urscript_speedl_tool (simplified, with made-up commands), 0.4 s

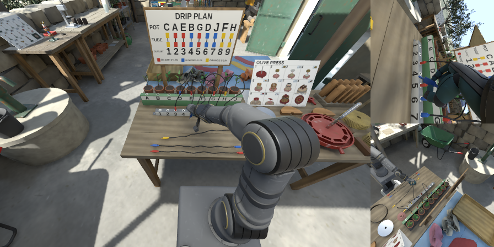R 45 525 513, 18 88 44, -71 -20 68, 1, tips 15 29 89, 16 47 91, 5 38 53. Base. Head 1 50. Camera 1490, 0 77 64, 100 0 0

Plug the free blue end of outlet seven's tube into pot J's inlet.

speedl(in_tool([-0.173, -0.200, 0.055, 0.09, -0.47, -0.24]), a=5)
rq_move(255)
set_thumb([-0.001, -0.014, 0.011])
set_index([-0.003, 0.012, 0.011])
set_middle([0.000, 0.000, 0.000])
set_base([0.000, 0.000, 0.000])
set_head([0.00, 0.00])
